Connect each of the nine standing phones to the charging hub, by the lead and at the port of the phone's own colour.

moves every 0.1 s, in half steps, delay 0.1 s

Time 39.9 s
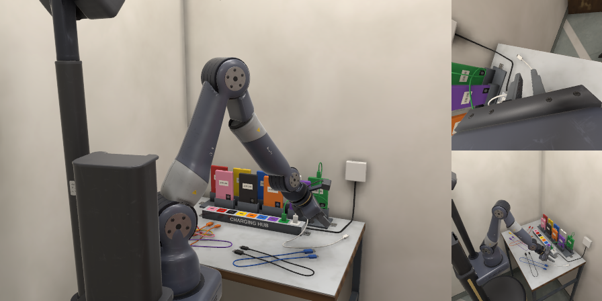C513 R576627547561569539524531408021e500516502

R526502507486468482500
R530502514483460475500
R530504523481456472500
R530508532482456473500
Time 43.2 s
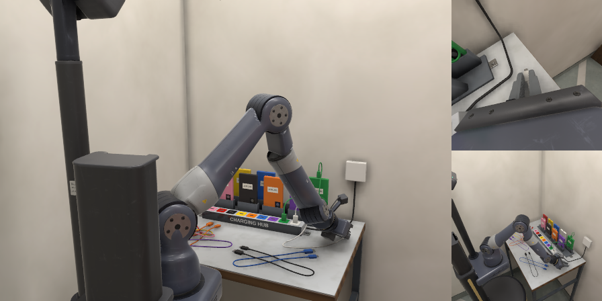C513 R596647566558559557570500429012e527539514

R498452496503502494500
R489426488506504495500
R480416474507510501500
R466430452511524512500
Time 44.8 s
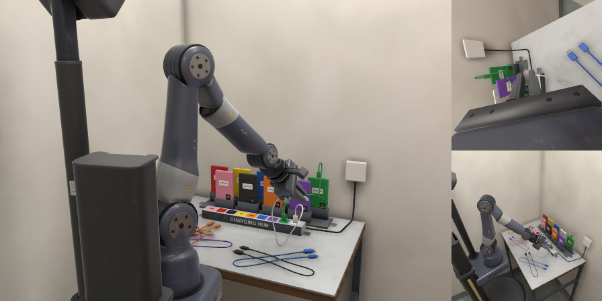C513 R555607554558568545474567431012e475507492

R451460539535536532500
R456460545535536532500
R464462553535536533500
R474468559532536535500
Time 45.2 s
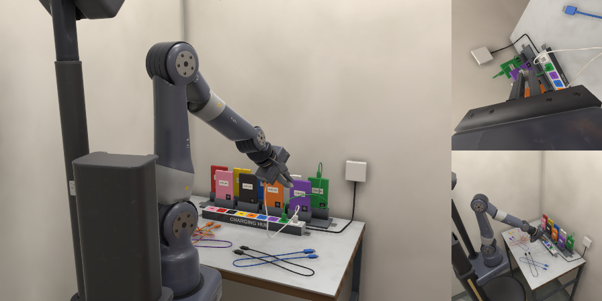C513 R546599564553570547441571461012e469507488

R484472565531536538500
R495478568531536538500
R505482570529534539500
R514486570526534541500
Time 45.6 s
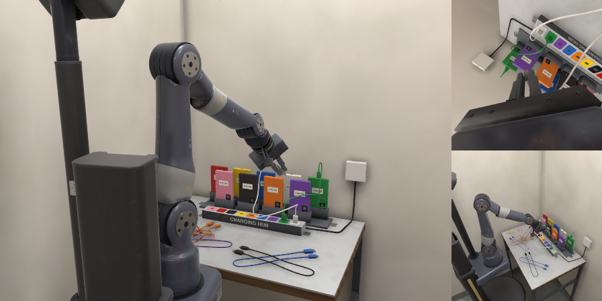C513 R544593578546573550417555495012e472507493

R519490571524534542500
R525494575524534542500
R530496579524534542500
R535500585521534541500
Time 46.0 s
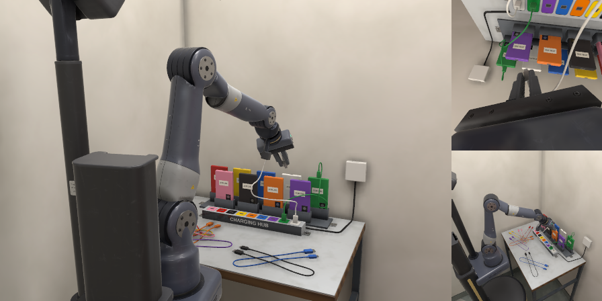C513 R549592595535577553407524526012e482511505

R536506592519532537500
R533522584513522525500
R526536568505510513500
R516538539501504506500
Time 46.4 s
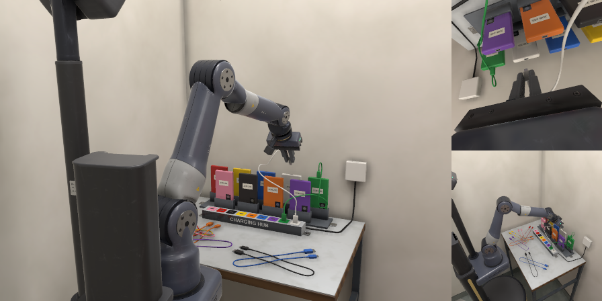C513 R557597614527579554410501543012e493519520

R506532512497500504500
R499520498
R500510496
R501502497500500500500
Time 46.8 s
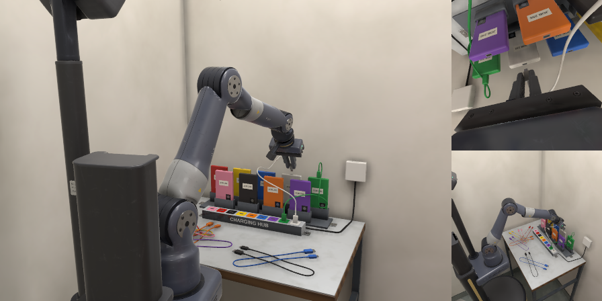C513 R557602615526580553410500543012e495522523

R499500498
hold
hold
hold
R499504498
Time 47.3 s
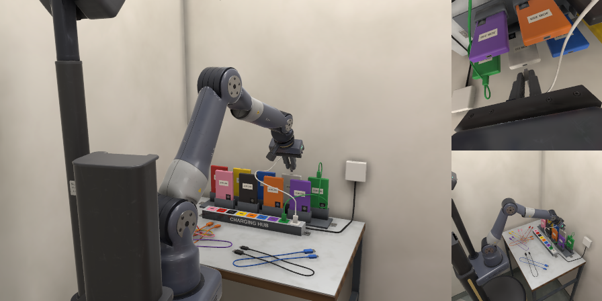C513 R557602616526581553410500543012e495522523

R498512496498500501500
R498514496
R499512498
R499510498
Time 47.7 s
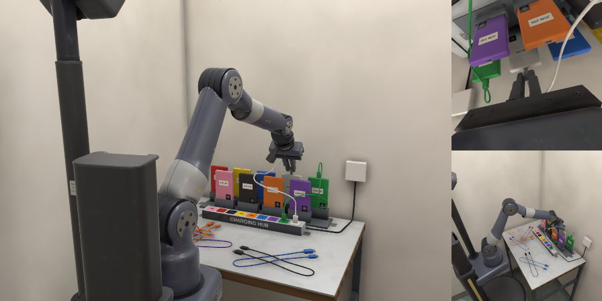C513 R557605615526581553410500543012e496522524

R499512498
R499518498
R499522498
R499524498
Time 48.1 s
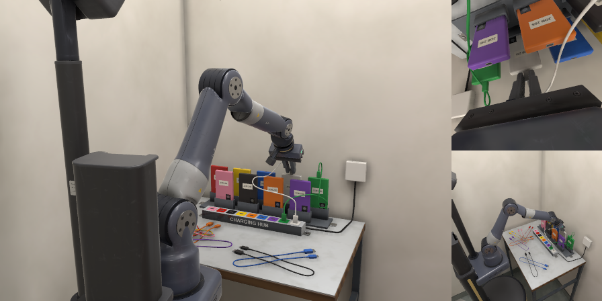C513 R557606615526580554410500544012e496523524

R499526498
R499528498
hold
R499518498
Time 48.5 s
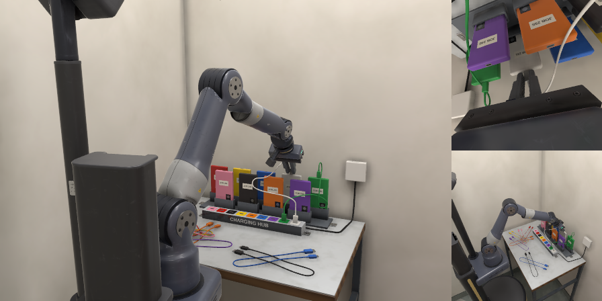C513 R557606615527579555410500544012e496523524

R499508498
R499502498
R499498498
R499496498
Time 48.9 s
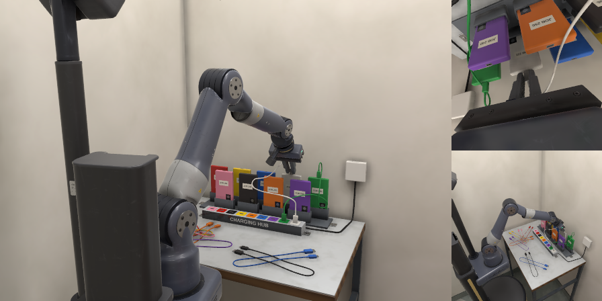C513 R557606615526581553410500544012e496523524

hold
hold
hold
R500496500502500499510
R500496500502500499508
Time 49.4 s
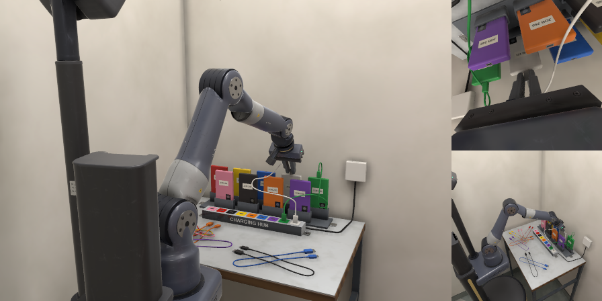C513 R557606615526581553410500543012e496523524

R499498498500500500500
hold
R498496496
R494484489
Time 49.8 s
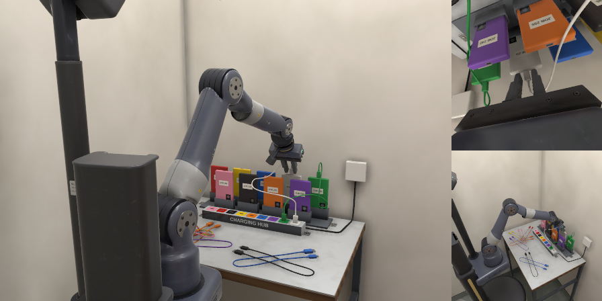C513 R557606615526581553410500543020e496522524

R489470479500500500504
R481458460502502499500
R473454444503504501500
R464474422499512512500
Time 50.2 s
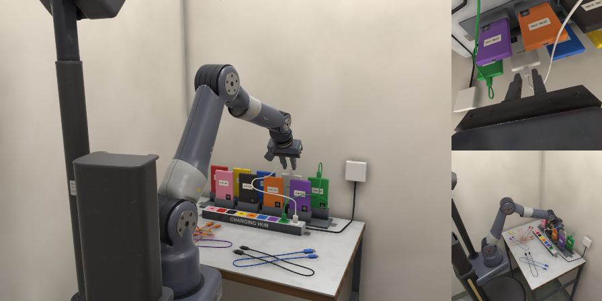C513 R554599609527580553410500544024e490517516

R455504406496522527500
R455522404494530537500
R457528409494536541500
R461530417495540546500
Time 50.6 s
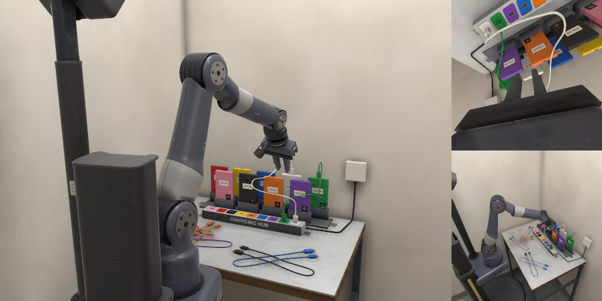C513 R545600590518586547421484560024e484511505

R464530422495540546500
R465530428495540543500
R467530432494540541500
R468528435492540540500
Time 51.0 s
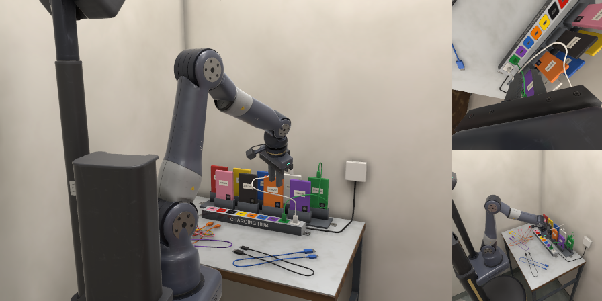C513 R537607573502591541452465580024e483510500

R469528437493540542500
R472528438493540542500
R472528438492540540500
R470528439492540540500
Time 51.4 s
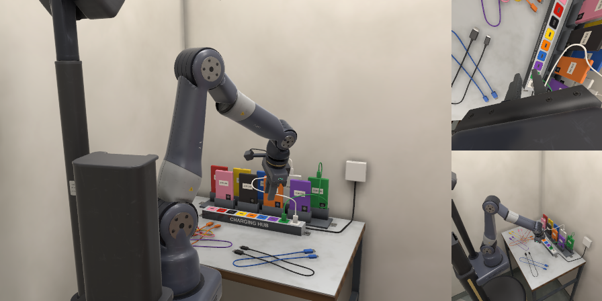C513 R531613560485591538491460591024e485510497

R469528440490540541500
R471530441490538541500
R471532441490538541500
R469534440490538541500
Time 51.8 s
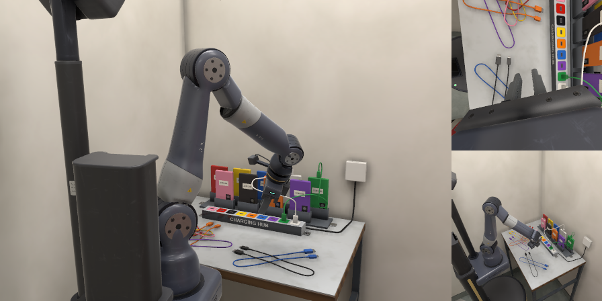C513 R524619546469587539530470591024e490511495

R467540441488538542500
R469550449488530538500
R473558462488518533500
R481550481492508524500
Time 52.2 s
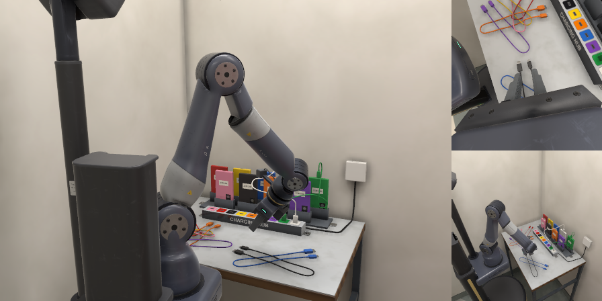C513 R517629535454578542558491581024e502515495

R488536495494500514500
R496520500497498506500
R498508501
R500502500500500500500
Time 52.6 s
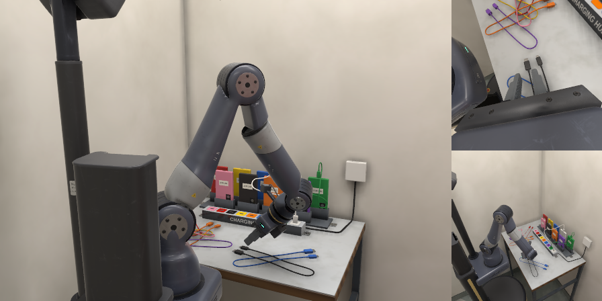C513 R515636533447575540559500580024e508519497

hold
hold
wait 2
R490512507
R481526515
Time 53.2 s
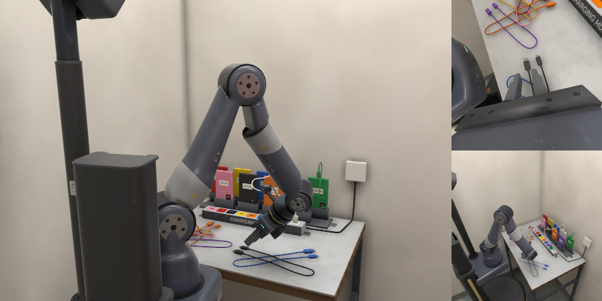C513 R515637533447575540559499580024e509520498

R474536520
R472540519
R475534517
R481524512
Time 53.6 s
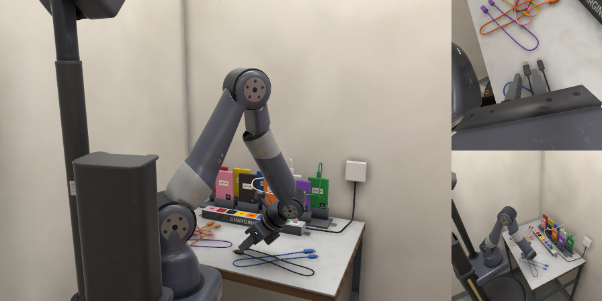C513 R510645538446574540559500581024e513523503

R487514509
R493508504
hold
R500500500
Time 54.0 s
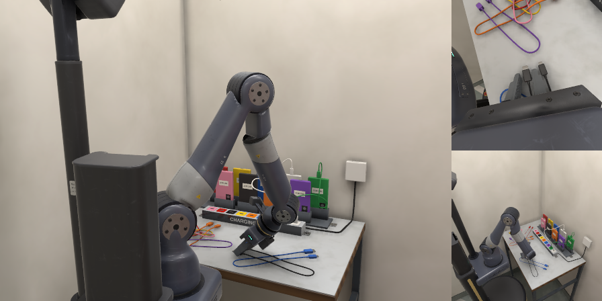C513 R507648539446574540559500580024e514525505

R500500500500502500476
hold
R500500500500500500500
hold
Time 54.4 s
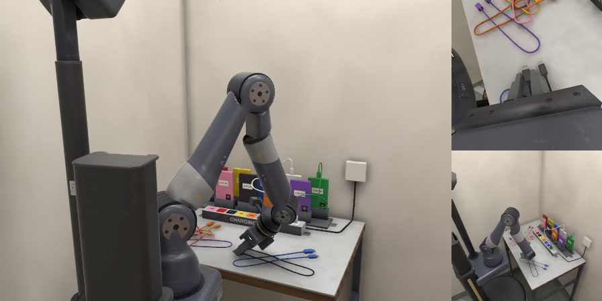C513 R508648539447574540560500580015e514525505

hold
hold
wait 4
R503478501
R506450499
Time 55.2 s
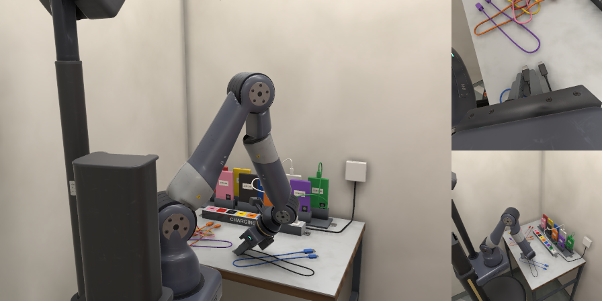C513 R508646540447574540560500580015e513524504

R520424494502496495500
R534410491505492488500
R543404487507486483500
R547402487508482476500
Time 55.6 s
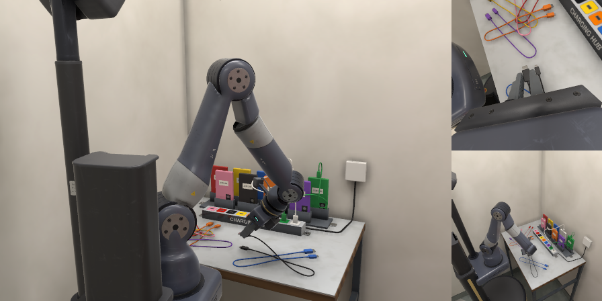C513 R515627538451578539555492583015e498514496

R547402487509480470500
R545402488512478467500
R544402489513476464500
R540400490512474462500
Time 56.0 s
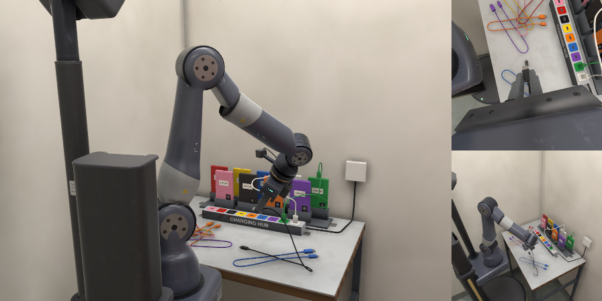C513 R525606535465585539536473589015e480508488

R537398490514472461500
R536396490514472459500
R532398492514472459500
R529396491515470456500
